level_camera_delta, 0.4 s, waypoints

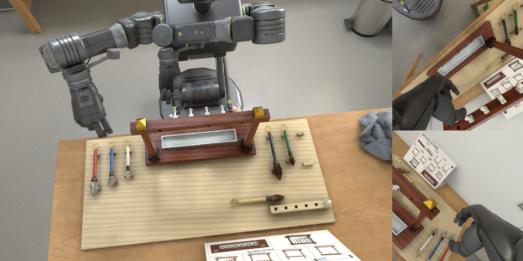R -270 766 371, 0 100 1, 28 0 -96, 40, tips 15 19 124, 24 75 125, 6 74 125, -10 40 66, -21 39 59. L -71 837 457, 9 6 -99, 1 -100 -6, 20, tips 15 -22 125, 15 -71 125, 6 -43 74, -10 -41 66, -22 -40 59. Base. Camera 1090, -1 91 41, 100 2 0

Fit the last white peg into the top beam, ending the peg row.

R501500500500500500500t500500500i500499500r500500500l499501500 L633563521510483538499t500500500i500500500m500500500r500500499l500500499 B500500500
